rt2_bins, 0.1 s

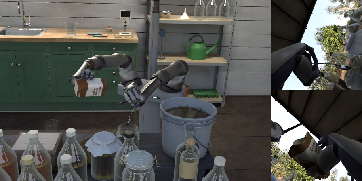R 852 -83 318, 92 38 -11, 4 17 98, 78, tips 18 1 137, 27 97 139, 5 93 138, -16 96 134. L 896 188 263, 67 66 -35, -61 21 -77, 0, tips 18 -41 112, 24 -58 113, 5 -36 100, -11 -28 77. Camera 2185 616 856, -89 -30 -35, -33 94 3

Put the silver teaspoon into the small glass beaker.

0 128 128 128 128 128 128 105 128 128 128 128 128 128 128 128 128 128 128 128 128 128 128 128 128 128 255 128 128 128 128 128 128 128 128 128 128 128 128
